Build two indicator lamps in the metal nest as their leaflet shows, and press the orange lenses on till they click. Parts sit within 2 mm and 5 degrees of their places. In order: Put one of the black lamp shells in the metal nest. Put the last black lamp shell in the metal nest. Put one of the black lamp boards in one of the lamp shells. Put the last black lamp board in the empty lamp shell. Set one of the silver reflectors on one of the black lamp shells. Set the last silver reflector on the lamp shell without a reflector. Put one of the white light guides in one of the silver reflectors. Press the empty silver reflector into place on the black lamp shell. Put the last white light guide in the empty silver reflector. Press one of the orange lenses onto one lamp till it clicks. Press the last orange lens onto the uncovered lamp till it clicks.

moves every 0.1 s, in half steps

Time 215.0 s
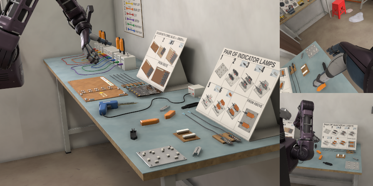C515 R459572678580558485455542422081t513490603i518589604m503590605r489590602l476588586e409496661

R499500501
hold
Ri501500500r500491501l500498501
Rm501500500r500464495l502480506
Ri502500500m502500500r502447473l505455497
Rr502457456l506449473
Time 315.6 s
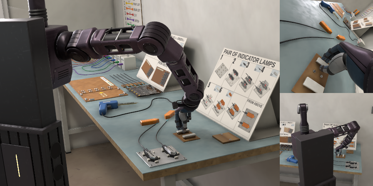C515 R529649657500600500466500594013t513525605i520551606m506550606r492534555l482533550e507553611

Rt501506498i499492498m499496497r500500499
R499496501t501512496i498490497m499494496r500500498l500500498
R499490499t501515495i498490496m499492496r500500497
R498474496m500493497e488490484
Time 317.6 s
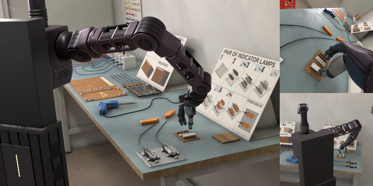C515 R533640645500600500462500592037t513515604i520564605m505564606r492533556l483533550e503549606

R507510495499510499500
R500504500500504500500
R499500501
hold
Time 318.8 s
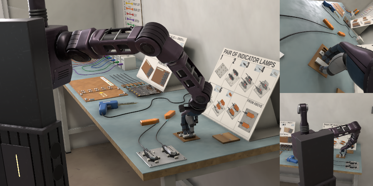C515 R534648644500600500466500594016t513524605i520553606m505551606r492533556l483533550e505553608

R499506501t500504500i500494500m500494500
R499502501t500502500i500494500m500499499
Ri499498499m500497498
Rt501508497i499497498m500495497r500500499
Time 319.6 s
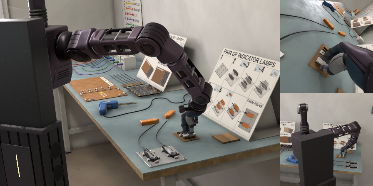C515 R534648644500600500466500594011t513526604i520549606m505549606r492533553l482533548e506553609

R496460496r500500498
R487450488498486490500r500500498l501500498
R475448480496472478500i498494498r500500498
R464454471490460469500t502515495r500500498l500501498e459444471
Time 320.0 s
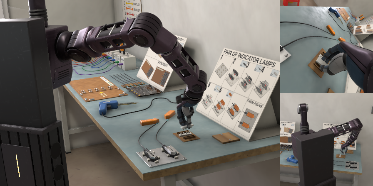C515 R531638640512599498453507588011t512526604i520549605m506549606r492533550l483533545e500545604

R460464464484454470500e459446477
R457474459480450474500
R453482453475446483500r499501499l500501499
R449488446473446494500
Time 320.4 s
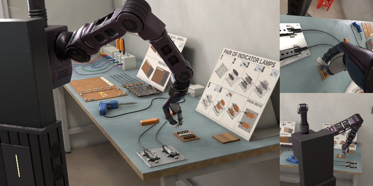C515 R523633631530595492429528565010t513526604i519549605m506549606r492533549l482534544e493532602

R446492441473446506500
R443498435474446511500i499493497r500501499l500500499
R441502434474446514500
R445506438479446521500e511496515
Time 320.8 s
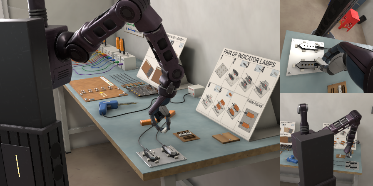C515 R511632617529595486409532525010t513526604i519549605m506549606r492535548l482535543e492525606

R453510445486446528500e515512508
R462516453496450531500e517522502
R470518462503456532500e518530498
R477520472507460528500
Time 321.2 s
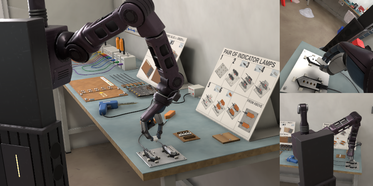C515 R502636606511599493402509483010t513526604i519549605m506549606r492535548l482535543e495529606

R483522480510468522500
R489524488509476516500
R493524493506482511500
R496516499503490505500t500515495i499493498r500501499
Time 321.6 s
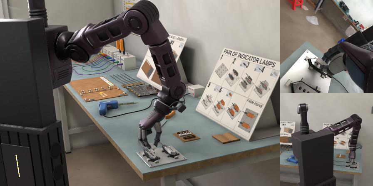C515 R499641603500600500406500467010t513526604i519549605m506549606r492535548l482535543e498535606

R499506501
hold
hold
hold
R497500500500496500500
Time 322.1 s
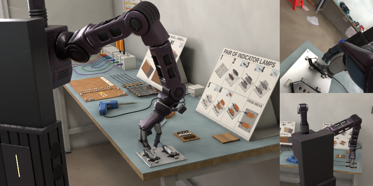C515 R499641603500600500406500466010t513526604i520549605m506549606r492536547l482535543e499536606

R494504500500492500500
R493508502500494500500
R496508502
R499508501
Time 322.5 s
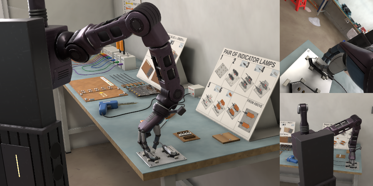C515 R499643603500600500407500463010t513526604i520549605m506549606r492536547l482535543e500537607

R499510501500500500500
R499510501
R499508501
R500504503
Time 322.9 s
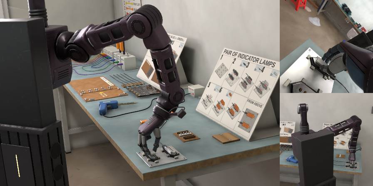C515 R498645602499600500407500463010t513526604i520549605m506549606r492536547l482535543e501538607

R500502503
hold
R499500501
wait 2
R499498501t500509498i500496499m499495498
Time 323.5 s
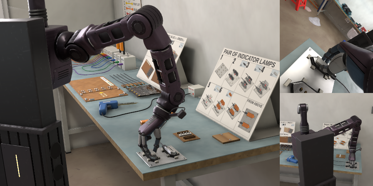C515 R499645603499600500407500463010t513526604i520549605m506549606r492536547l482535543e501539607

R499496501t500502500i500499500m500499500
Rt500498500i500502500m500502500
R500494503t500497500i499504500m500504500
R506480505t500493499i500509499m500511499r500499501l500500501
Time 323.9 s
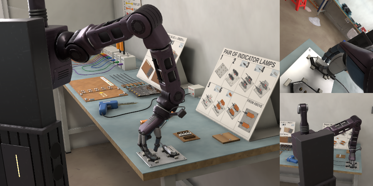C515 R499644603499600500407500463017t512523605i519552605m506552606r492536547l482535543e501538607

R517466508t500491500i500510500m500511499r500498503l501498502
R547472513500502500500t500495500r500499505l500498504
R575486518500504500500m500503500l500499503
R582498522500504500500r500500502
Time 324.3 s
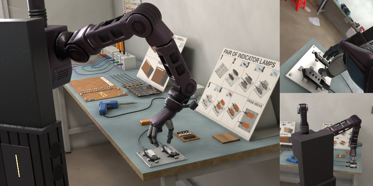C515 R509639605499600500407500464032t512517604i520561605m506562605r492534551l482533546e501537607

R572502521499504499500r500500502l501500501
R550506516l500500501
R530508511r500500502l500500501
R516506506r500500502l500500501
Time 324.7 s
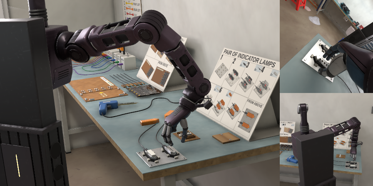C515 R521641608500600500406500466032t512517604i520561605m506562605r492534554l482533548e505544610

Rl500500501
Rr500500502l500500501
Rl500500501
Rl501500501
R496504502l501500501
R496508502
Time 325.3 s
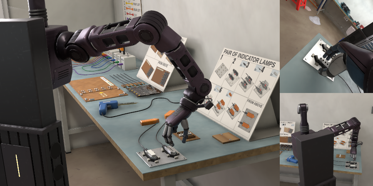C515 R521641608500600500406500466032t512517604i520561605m506562605r492534556l482533549e505544610

R496510502l500500501
R497510500
R497510500
R499510501
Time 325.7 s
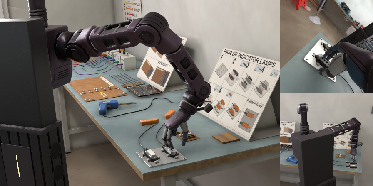C515 R521644608500600500406500466032t512517604i520561605m506562605r492534556l482533550e506546611

R499508501
R499504501
R499498501
hold
hold
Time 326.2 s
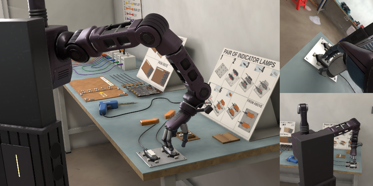C515 R521645608500600500406500466032t512517604i520561605m506562605r492534556l482533550e506546611

hold
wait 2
R499500504
hold
R500502503
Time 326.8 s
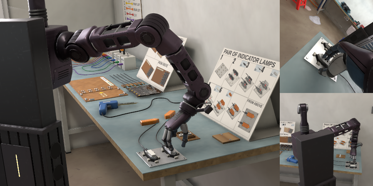C515 R521645608500600500406500466032t512517604i520561605m506562605r492534556l482533550e506546611

R502502504
hold
R502502504
hold
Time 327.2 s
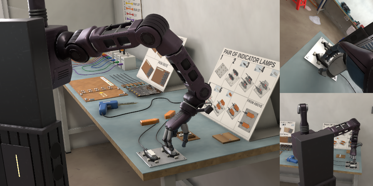C515 R521645608500600500406500466032t512517604i520562605m506562605r492534556l482533550e506547611

hold
R497496503
R497490503
R499480501
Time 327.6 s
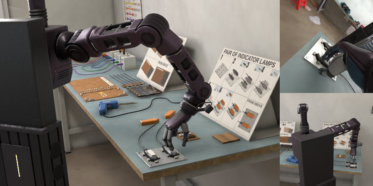C515 R521644609500600500406500466032t512517604i520561605m506562605r492534556l482533550e506546611

R499474501
R499476501
R499480501
hold
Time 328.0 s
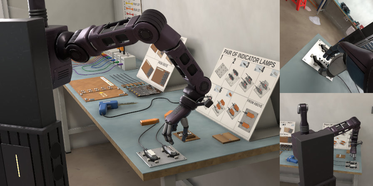C515 R521639609500600500406500466032t512517604i520561605m506562605r492534556l482533550e504543610

hold
hold
hold
R499506501
R497510500
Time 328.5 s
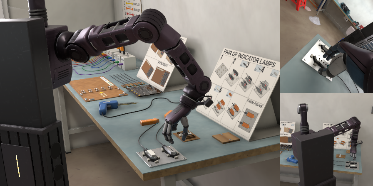C515 R521640608500600500406500466032t512517604i520561605m506562605r492534556l482533550e504543610

R497510500
R497510500
R496510499
R496510499
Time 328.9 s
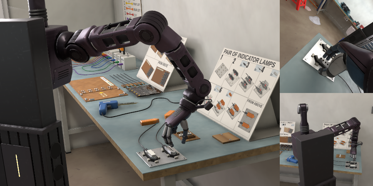C515 R521642608500600500406500466032t512517604i520561605m506562605r492534556l482533550e505544610

R497510500
R499508501
R499508501
R499508501
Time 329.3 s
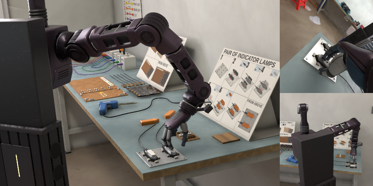C515 R521644608500600500406500466032t512517604i520561605m506562605r492534556l482533550e506546611

R499504501
R499502501
R499504501
R499506501
R499500501
R500498503
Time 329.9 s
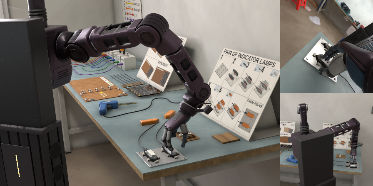C515 R521645608500600500406500466032t512517604i520561605m506562605r492534556l482533550e506546611

Ri501501500
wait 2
R499500501
hold
R499502501
R499504501
R499506501i500500501
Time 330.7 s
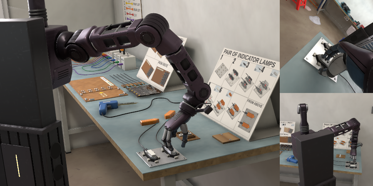C515 R521645608500600500406500466032t512517604i520561605m506562605r492534556l482533550e506546611

Ri499500501
R502506504
hold
R502504507i500501500
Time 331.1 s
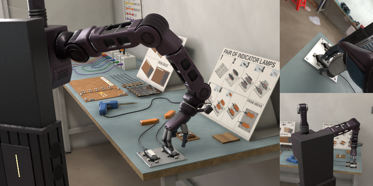C515 R521645608500600499406499466032t512517604i520561606m506562605r492534556l482533550e506547611

hold
R502504507
R500504508
R500504508
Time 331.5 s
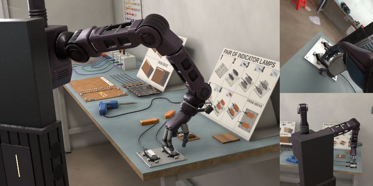C515 R521645608500600499406500466032t512517604i520562605m506562605r492534556l482533550e506547611

hold
R500500503
hold
hold
R499478501t500492500i500508500m500508500
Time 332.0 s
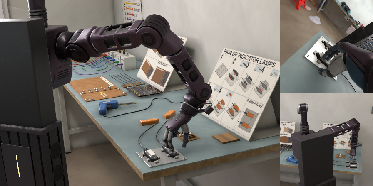C515 R522645609500600500406500466033t512517604i520562605m506562605r492534556l482533550e507547612

R500454503500502500500t500483500i500517500m500517500
R502430504499506499500
R505412507498514496500e479432505
R509404514496528486500e475418516
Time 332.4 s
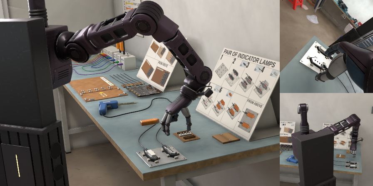C515 R523629610503600499404503474065t512501605i520578606m506578605r492534556l482533550e503536611

R514410520493542478500
R515426522493550472500
R517444520495550469500
R520454520501550469500
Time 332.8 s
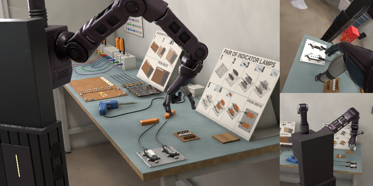C515 R527614614523597490403524509066t512500604i520578606m506579605r492534556l482533550e494521612

R518462522507550468500e459474480
R520468523511552470500e460482475
R523472523514552472500e465484479
R523476523516548476500
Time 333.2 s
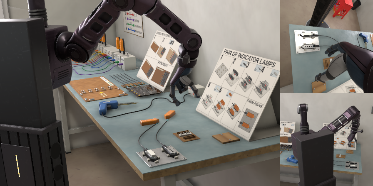C515 R533607618539591485421541547066t512500604i520578606m506579605r492534556l482533550e486516608

R523482523519544482500
R521486521519538488500
R518490516516530491500
R512494513514522494500
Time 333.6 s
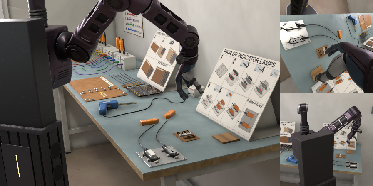C515 R537604622542589486439540569066t512500604i520578606m506579605r492534556l482533550e482516605

R509496511510516495500
hold
R502498504501502499500
hold
R497500503500500500500
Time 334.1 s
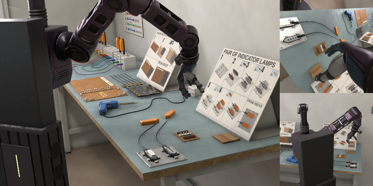C515 R539604623544589487446538575066t512500604i520578606m506579605r492534556l482533550e482516603

hold
B503505495
B510515487
B517525478
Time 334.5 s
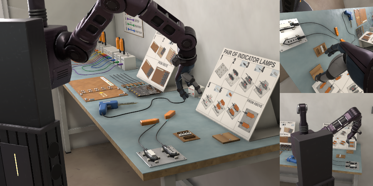C515 R535604623543589486447537577066t512500604i520578606m506579605r492534556l482533550e479516605

B523534469
R496496507 B528541462
B532546457
B535550454
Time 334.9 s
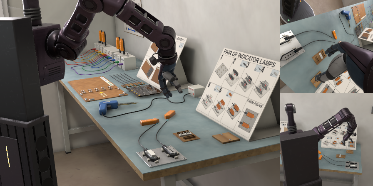C515 R520604627541589481457538582066t512500604i520578606m506579605r492534556l482533550e463516615

B537553452
B537552452
B536550453
B532545458
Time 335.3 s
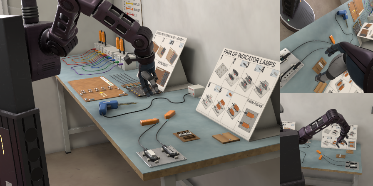C515 R502603635538589475469538587066t512500604i520578606m506579605r492534556l482533550e444516630

B528540463
B522532471
B515522479
B508512488
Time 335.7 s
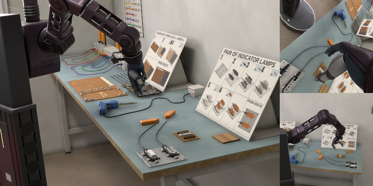C515 R493603640536589472476538590066t512500604i520578606m506579605r492534556l482533550e434517641

hold
hold
hold
hold
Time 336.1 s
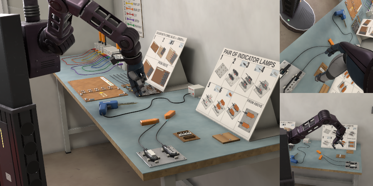C515 R493604639536589472477537590066t512500604i520578606m506579605r492534556l482533550e433517642

hold
hold
hold
hold
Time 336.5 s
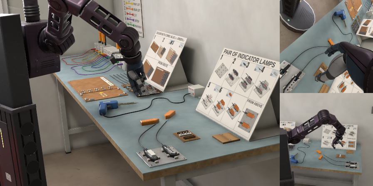C515 R493604640536589472477538590066t512500604i520578606m506579605r492534556l482533550e433516642

hold
hold
R500502503
R500512503e501516499
R500528503e501532499
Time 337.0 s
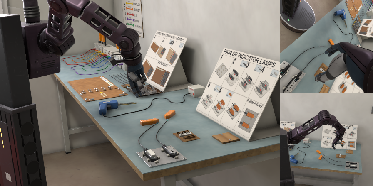C515 R493606640536589472477538590066t512500604i520578606m506579605r492534556l482533550e433517642

R500542503e503544500
R500552503e505550497
R500548503e504546498
R499542501e501544499
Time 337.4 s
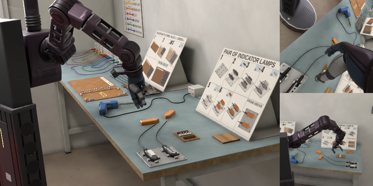C515 R493617640536589472477537590066t512500604i520578606m506579605r492534556l482533550e433527642

R499540501e501544499
R500538503e501544499
R500538503e501542499
R500538503e500540500
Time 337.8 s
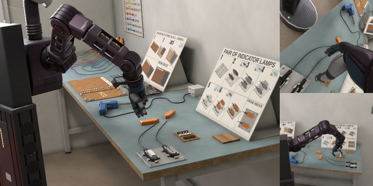C515 R493625640536589472477538590066t512500604i520578606m506579605r492534556l482533550e433536642

R500528503e499538501
R500512503e497522503
hold
hold
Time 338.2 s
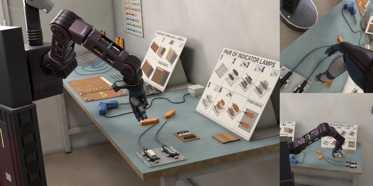C515 R493628640536589472477538590066t512500604i520578606m506579605r492534556l482533550e433541642

hold
hold
R506486511503506500500
R515472519508514500500
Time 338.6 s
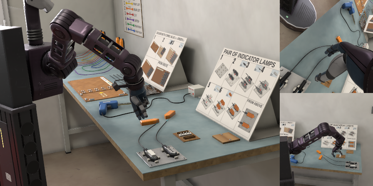C515 R493627640535589472478537590066t512500604i520578606m506579605r492534556l482533550e433540643

R529472528519526503500
R542478534527538503500
R558486541531546501500
R567492539533552500500
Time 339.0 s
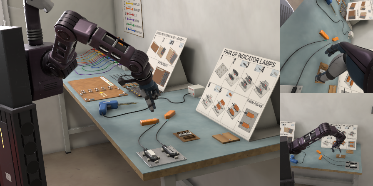C515 R504622648526595482508516598066t512500604i520578606m506579605r492534556l482533550e436542643

R571496534529556494500
R568502526522558490500
R560508516521558489500
R556514510516560488500
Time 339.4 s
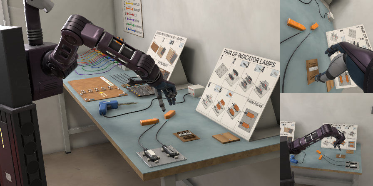C515 R518623653526596488550497587066t512500604i520578606m506579605r492534556l482533550e441546642

R548522506505560486500
R543528503491560486500
R536532505475554486500
R530536505462550485500
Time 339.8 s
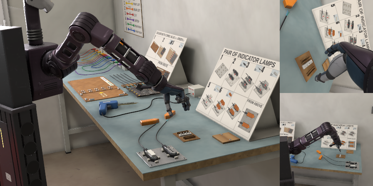C515 R527628653526592472578497562066t512500604i520578605m506579605r492534556l482533550e448544646

R522540506458542484500
R516544506455534484500
R512544505460528485500
R506544503467522486500e559550521
